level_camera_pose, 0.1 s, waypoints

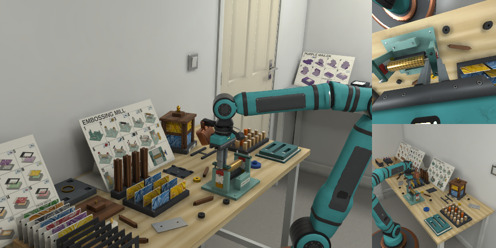R 148 629 1450, 0 100 0, -59 0 -81, 17. Base. Camera 756, 1 31 95, 100 -2 0
R537657612500600500441500419017 B500500500

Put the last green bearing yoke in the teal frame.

R537659612500600500441500419000
